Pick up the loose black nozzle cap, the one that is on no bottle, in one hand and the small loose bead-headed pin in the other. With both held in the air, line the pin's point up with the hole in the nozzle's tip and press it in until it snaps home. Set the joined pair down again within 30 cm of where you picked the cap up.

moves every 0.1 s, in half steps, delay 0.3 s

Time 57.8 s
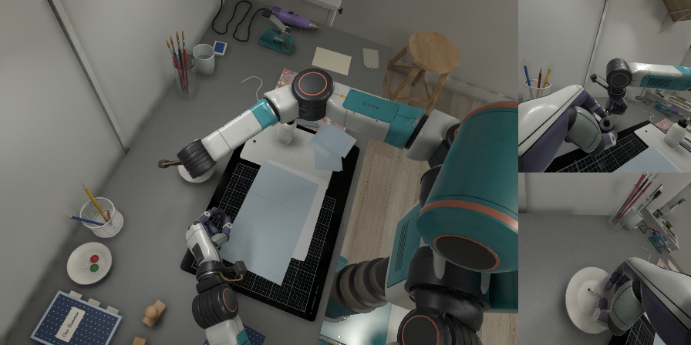C564 R478729363504599489504511599000t517533604i519561604m506535583r491531575l482532567e546659381 L493700315540548578582520446007t516473622i515435623m507467575r492471568l483469561e534691194

Rl500500502
Lt500495499i501506499l501500501
hold
hold
R501504504502492499500
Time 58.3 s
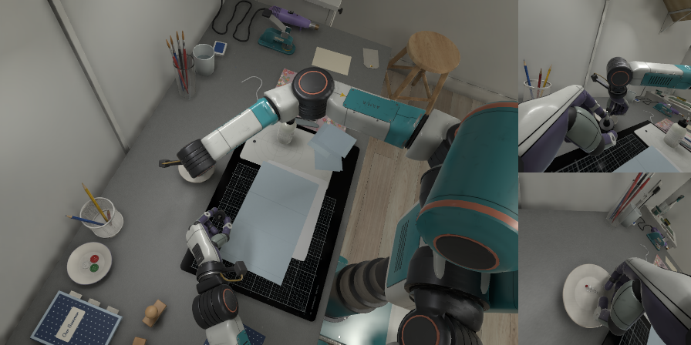C564 R478729363505599488505511599000t517534604i519562604m506536586r491532578l482532570e546659381 L493700315540548578582520446007t516473622i515435623m507467575r492471568l483469561e534691194

R503510508502484496500
R502514511503478493500
R501516509503476493500
R502516506502484496500
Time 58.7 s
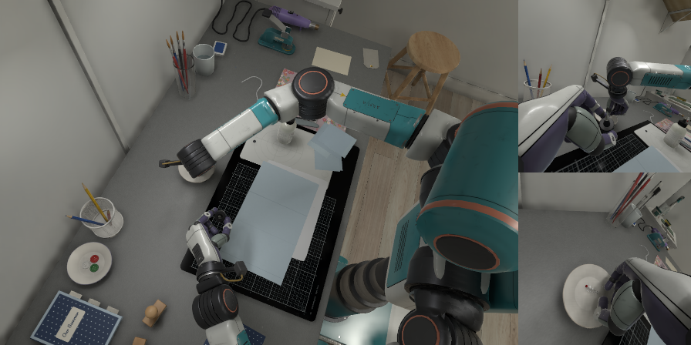C564 R479730364507599490500510599000t517534604i519562604m506536587r491532578l482532570e546659381 L493700315540548578582520446007t516473622i516435623m507467575r492471568l483469561e534691194

R502516503502492499500
R501514502
R500510500
R500504500
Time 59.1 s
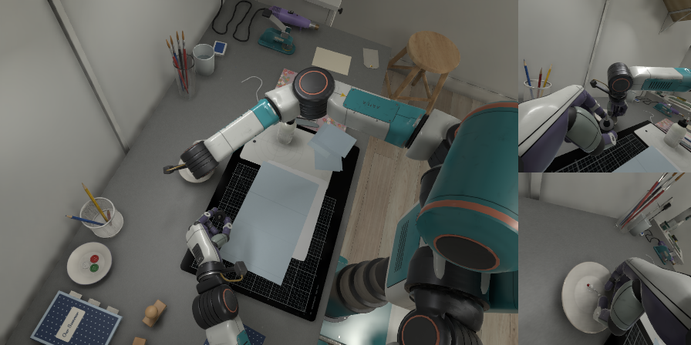C564 R479733365512599492487509599000t517534604i519562604m506536587r491532578l482532570e547660382 L493700315540548578582520446007t516473622i516435623m507467575r492471568l483469561e534691194

R502504499
Rt500502500i500499500
Rt500505500i500496500
hold
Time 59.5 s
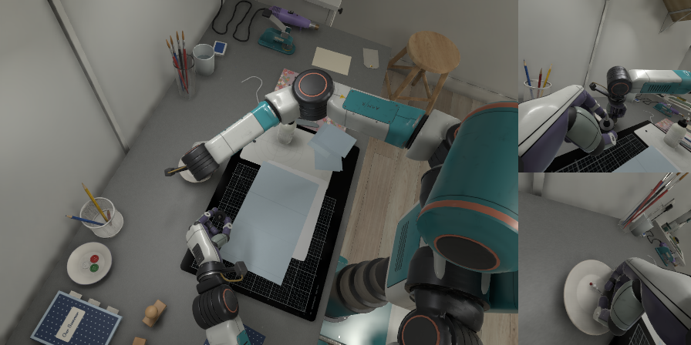C564 R479734366511599493487509599000t517534604i519561604m506536587r491532578l482532570e547661382 L493700315540548578582520446007t516473622i516435623m507467575r492471568l483469561e534691194

Ri500496500
Rt500502500i500496500
Ri501496499
Rt500502500
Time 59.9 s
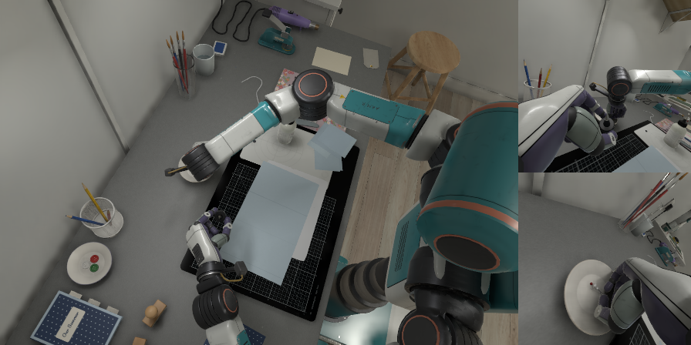C564 R479735366511599493487508599000t517539604i519557603m506536587r491532578l482532570e547661382 L493700315540548578582520446007t516473622i516435623m507467575r492471568l483469561e534691194

Rt500502500i500498499
Rt500503500
hold
Rt500498500
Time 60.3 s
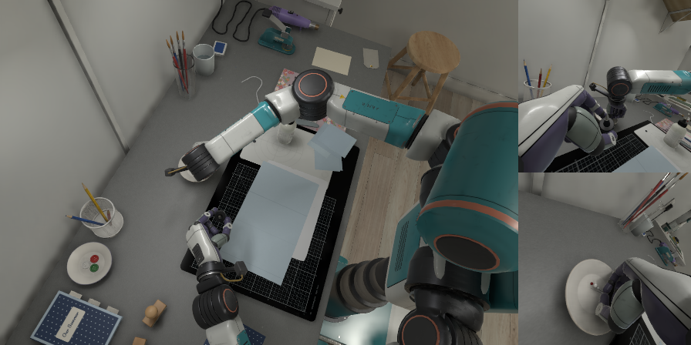C564 R479735365511599493487508599000t517540604i520554603m506536587r491532578l482532570e547661382 L493700315540548578582520446007t516473622i516435623m507467575r492471568l483469561e534691194

R500504500t501500498i501497498m500500498r500499498l501500499
Rt501501498i501496498m500498496r500499496l501499496
Rt501503498m500498496
Rm500498496r500499496l501499496
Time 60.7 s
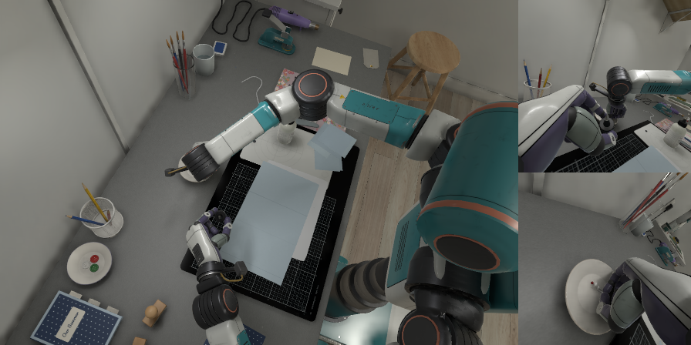C564 R479735365511599493487508599000t517541604i520554603m506536587r491532578l482532570e546661381 L493700315540548578582520446007t516473622i516435623m507467575r492471568l483469561e534691194

Rm500498496r500499496l501500496
Rm500499496r500499496l501500496
Rm500499496r500499496l501500496
Rm500499496r500499496l501500497
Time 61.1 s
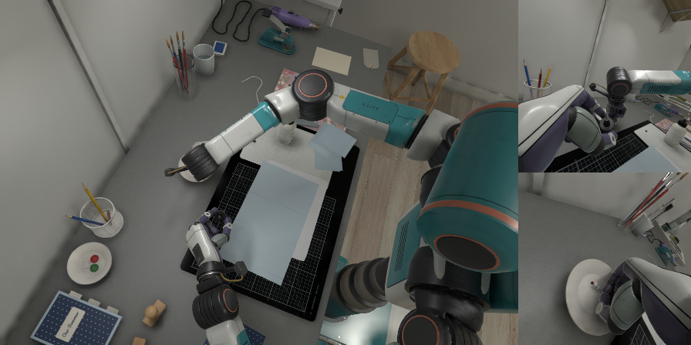C564 R479735366511599493487508599000t518540603i520552602m506534582r492531574l483531565e546661381 L493700315540548578582520446007t516473622i516435623m507467575r492471568l483469561e534691194

hold
R502500499m500500497r500499496l500500499
R502498499
R502494499
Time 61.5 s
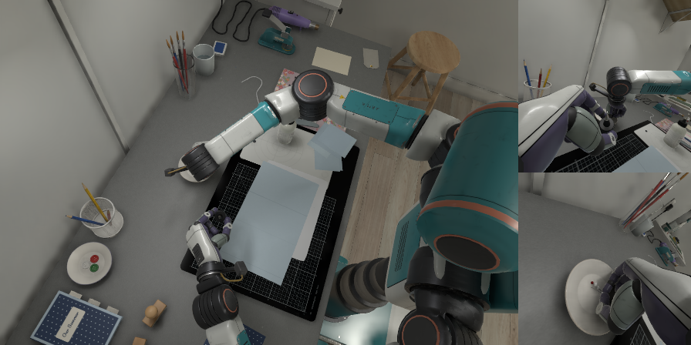C564 R479735366511599493487508599000t518540603i520552602m506532577r492529570l483531560e546661381 L493700315540548578582520446007t516473622i516435623m507467575r492471568l483469561e534691194

R502490499i500497498m500500498r500500497
R500484500
R500480500
R503478501 L502498499
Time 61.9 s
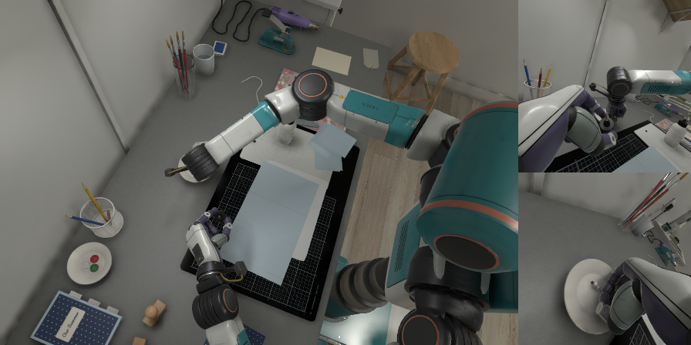C564 R479734365511599493487509599000t518540603i520552602m506532574r492529567l483531559e546661382 L493700315540548578582520446007t516473622i516435623m507467575r492471568l483469561e534691194

R502478499
R500486500 L500500500
R497494499 L500500500
hold
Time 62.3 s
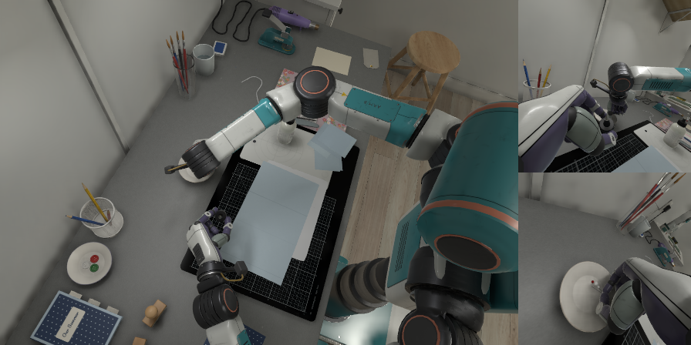C564 R479730366511599493487509599000t518540603i520552602m506532573r492529567l483531559e547659383 L493700315540548578582520446007t516473622i516435623m507467575r492471568l483469561e534691194

hold
hold
R503498501 L503498501
hold
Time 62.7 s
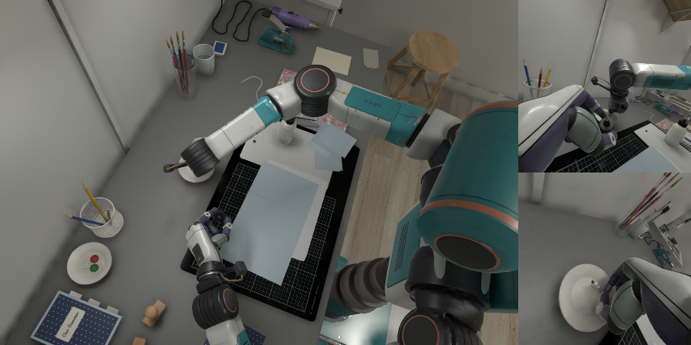C564 R479729365511599493487509599000t518540603i520552602m506532573r492529567l483531559e547659383 L493700315539548578582520446007t516473622i516435623m507467575r492471568l483469561e534691194

R503496501
R501482502e501484504 L503500501
R500466500499498498500 L503500501503498501500
R503452493494486494500 L506500501504496499500
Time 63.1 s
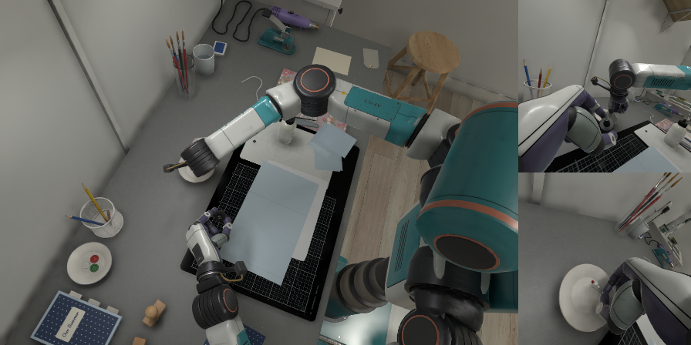C564 R479728365512599493487509599000t518540603i520552602m506532573r492529567l483531559e547659383 L493700315540548578582520446007t516473622i516435623m507467575r492471568l483469561e534691194

R506448487489472490500 L507500503504496499500
R505458482484460487500 L508502505504496502500
R505472478482452483500 L508502505504494502500
R506478477481450481500 L507502503506494501500
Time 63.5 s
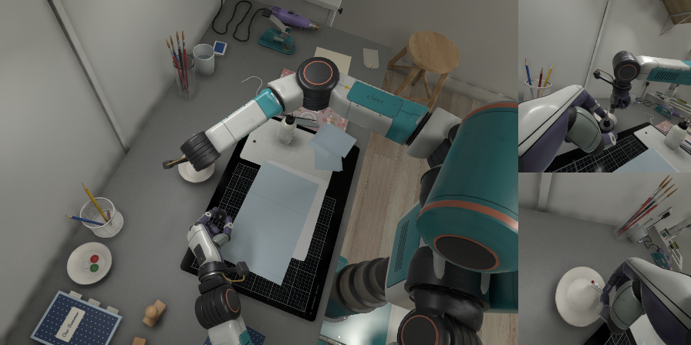C564 R480718364518598489474515595000t518540603i520552602m506532573r492529567l483531559e548653386 L494700316538546580583521449007t516473622i516435623m507467575r492471568l483469561e535692193

R506476477480450480500e505482508 L509502503506494501500
R506476477481448481500 L509502503506494501500
R506476477481448481500 L508502505506494501500
R508478476481448481500 L508500505506494501500
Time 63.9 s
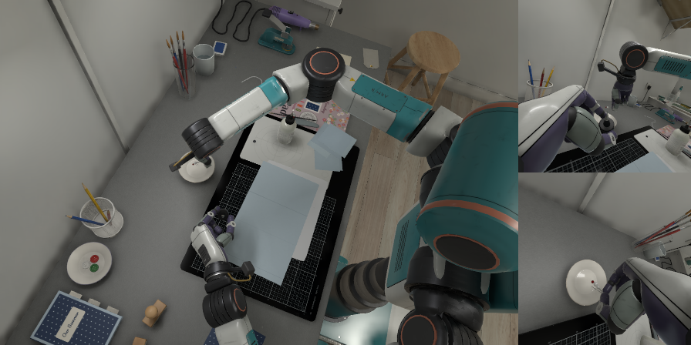C564 R481714359534593485447532579000t518540603i520552602m506532573r492529567l483531559e549649388 L495700316534544583585524453007t516473622i516435623m507467575r492471568l483469561e538694193

R507478474480448484500 L508500505504494499500
R509478473481448489500 L507500503504496499500
R510478475482448490500 L506502501
R510480475483446492500e499494498 L504500502503498501500
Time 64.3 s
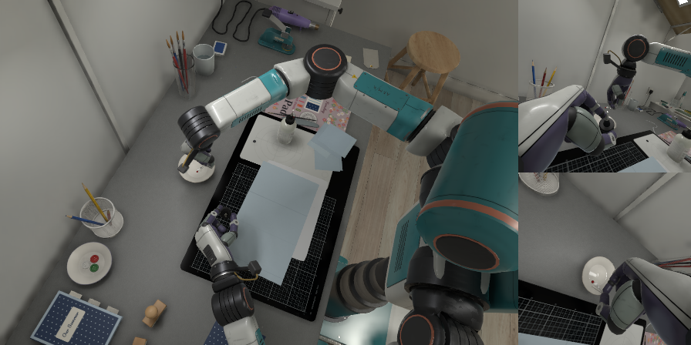C564 R483709354551585490427549547000t518540603i520552602m506532573r492529567l483531559e549648388 L497701317530541586587526458007t516473622i516435623m507467575r492471568l483469561e541697193

R510480472482446495500e500494500
R511480473482446498500e502500503
R512480475481446500500e503504505
R511480473481446503500e503504505
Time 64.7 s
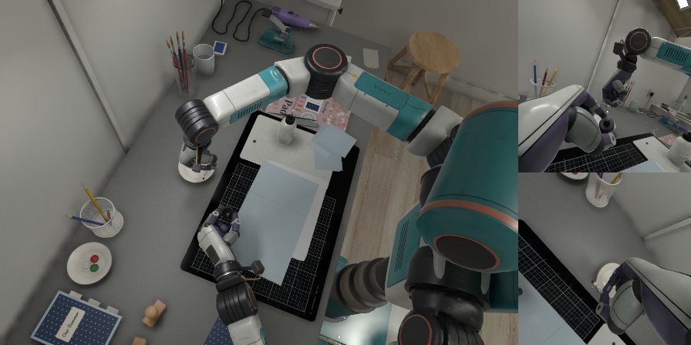C564 R486704348558582501419557508000t518540603i520552602m506532573r492529567l483531559e549647388 L498701318529539588588526460007t516473622i516435623m507467575r492471568l483469561e542699194

R511480473481446503500
R512482475482446505500 L502500499
R512480475480448506500
R514480477481448508500
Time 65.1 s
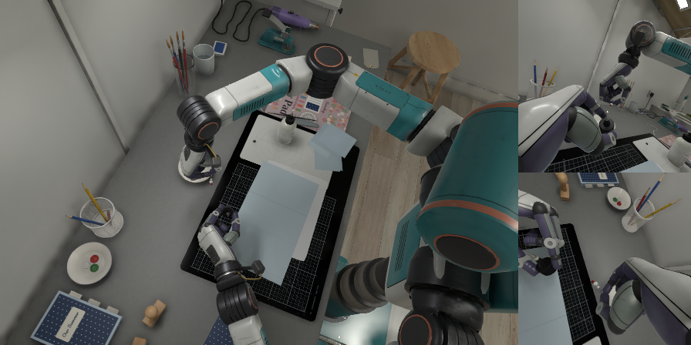C564 R488700343554583513423554466000t518540603i520552602m506532573r492529567l483531559e550648389 L498701318529539587588526460007t516473622i516435623m507467575r492471568l483469561e542699194

R512480475482446509500
R514480474482446512500
R517478475484448515500t500503499i501496497r500501498e508504509
R518478476483450518500e510502512
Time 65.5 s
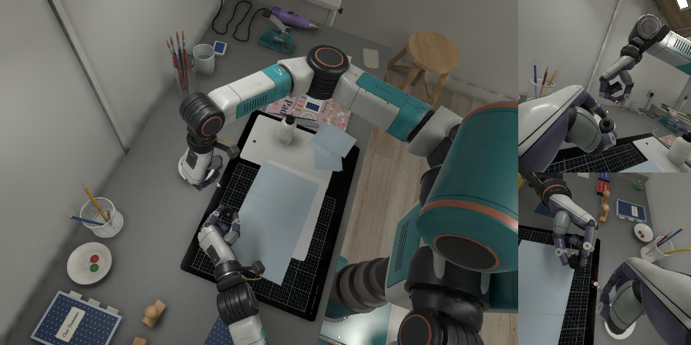C564 R490696338541589520442543431000t518540603i520552602m506532573r492529567l483531559e550651390 L497701318529539587588526460007t516473622i516435623m507467575r492471568l483469561e542699194

R514480477481450519500
R513482480483452521500
R517482479482452524500
R517480479483452525500
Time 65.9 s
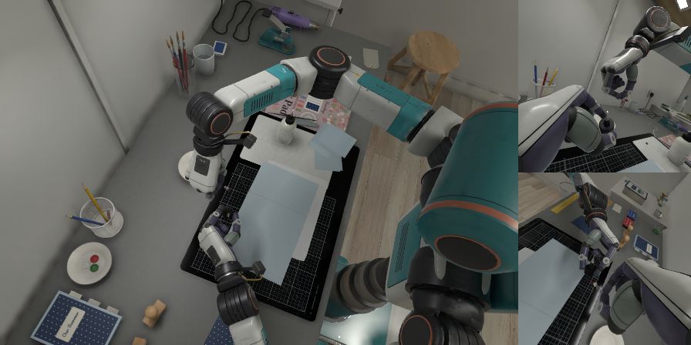C564 R492692332520596521469526409000t518540604i520552602m506532573r492529566l483531559e552652392 L498701318529539587588526460007t516473622i516435623m507467575r492471568l483469561e542699194

R515482479483452525500
R515482479481452526500
R516484477482454528500 L502498499500498500500
R515484479484454530500e511512510 L502498499
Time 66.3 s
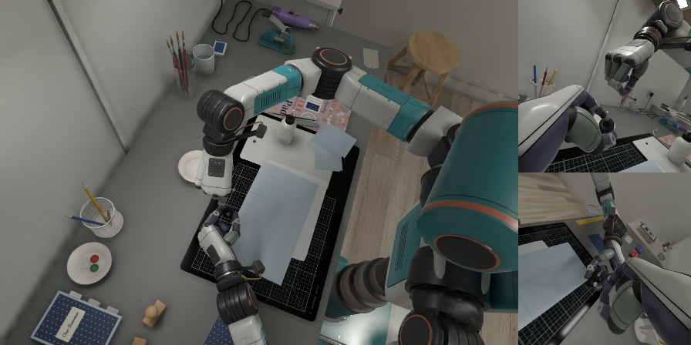C564 R495688327495599511501511401000t518541604i520552602m506532573r492529566l483531559e555656394 L498701318529539587588526460007t516473622i516435623m507467575r492471568l483469561e542699194

R516484480485456531500
R516486480484458534500
R516488480485458536500
R514488481484460537500
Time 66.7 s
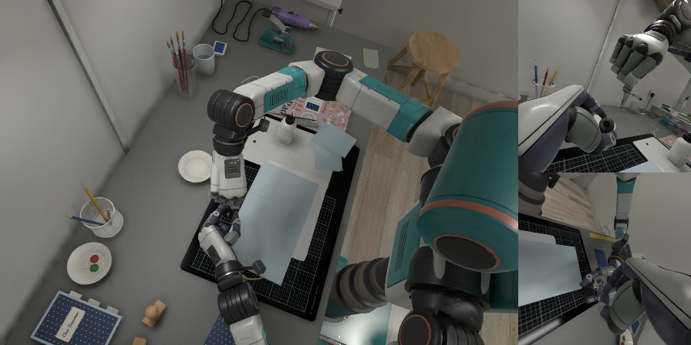C564 R497684321469594490538503407000t518541604i520552602m506532573r492529566l483531559e558659397 L498701318528539588588526460007t516473622i516435623m507467575r492471568l483469561e543700194

R513490480485462539500
R514492481486462540500
R513492480484464541500
R513492480483464540500
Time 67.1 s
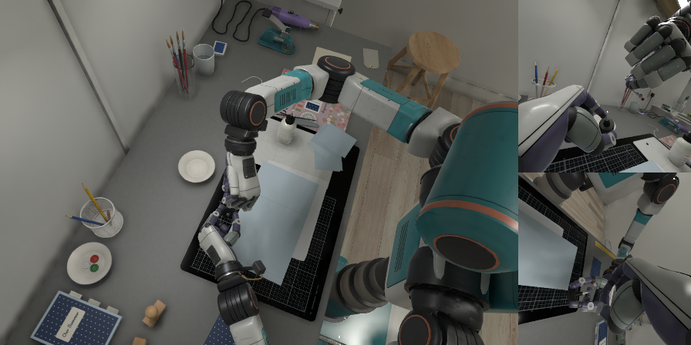C564 R499682317451582470560507420000t518541604i520552602m506532573r492529566l483531559e561666398 L498701318528539588588526460007t516473622i516435623m507467575r492471568l483469561e543700194

R512494482484464541500
R511494481484464541500
R507498481485464539500e510528493
R494514480488474529500
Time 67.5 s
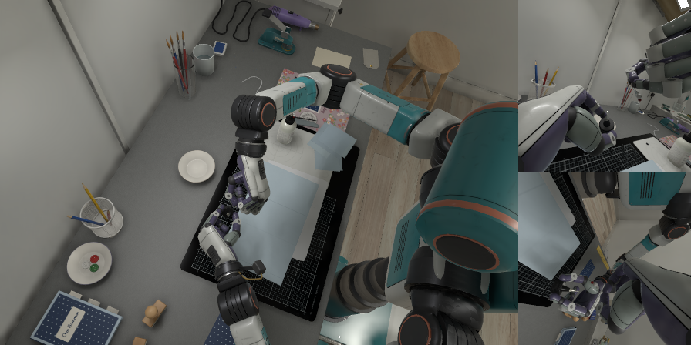C564 R502679311440557444577522440000t518541604i520552602m506532573r492529566l483531559e565673399 L498701318528539588588526460007t516473622i516435623m507467575r492471568l483469561e543699194

R482530480493486519500 L500500500
R480532484498494508500
R485524491
R491514497500500500500
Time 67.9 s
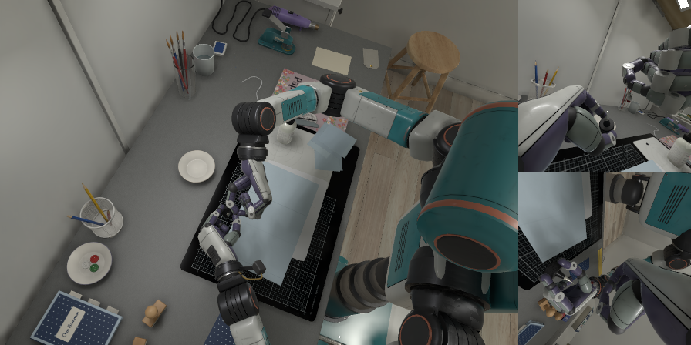C564 R501681307441541430581533451000t518541604i520552602m506532573r492529566l483531559e566680396 L498701318528539588588526460007t516473622i516435623m507467575r492471568l483469561e543699194

hold
hold
R503498501
R500500500
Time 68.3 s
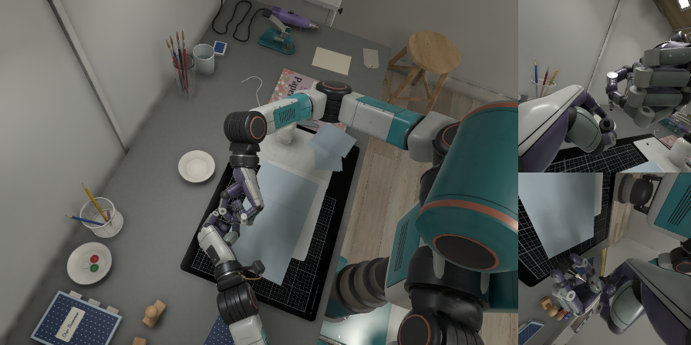C564 R498685306441540430581533452000t518541604i520552602m506532573r492529566l483531559e566681394 L498701318528539588588526460007t516473622i516435623m507467575r492471568l483469561e543699194

hold
hold
hold
R501500502493502497500
